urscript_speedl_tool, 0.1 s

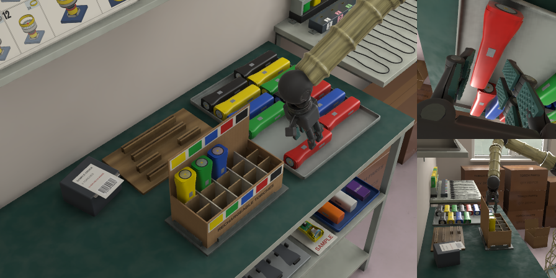R 268 1225 1301, 25 94 23, -70 1 72, 44. Base. Camera 2108, -1 69 72, 100 1 0

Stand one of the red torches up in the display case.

speedl(in_tool([0.012, 0.005, 0.034, 0.00, 0.00, 0.00]), a=5)
rq_move(154)
set_base([0.000, 0.000, 0.00])
